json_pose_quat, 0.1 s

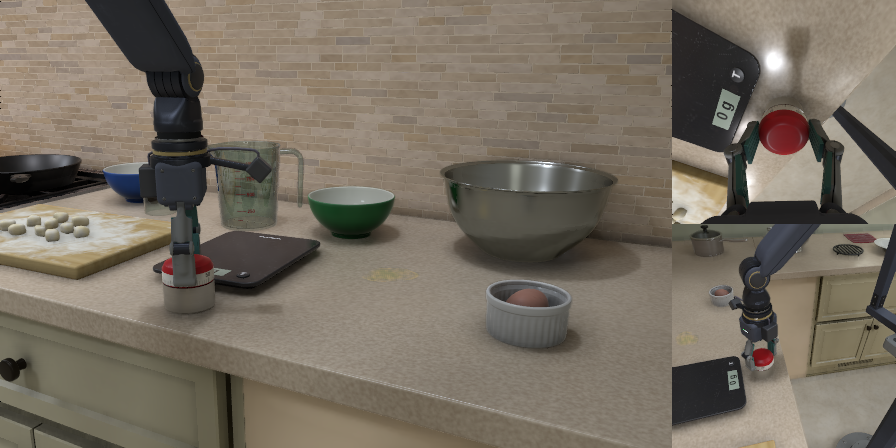R 495 -186 51, 0 0 -100, -95 -31 0, 61. Camera -217 -515 305, 95 19 -25, 20 -98 0
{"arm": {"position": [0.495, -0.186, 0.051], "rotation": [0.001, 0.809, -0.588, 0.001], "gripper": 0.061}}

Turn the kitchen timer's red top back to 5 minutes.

{"arm": {"position": [0.494, -0.185, 0.050], "rotation": [0.001, 0.812, -0.584, 0.001], "gripper": 0.072}}
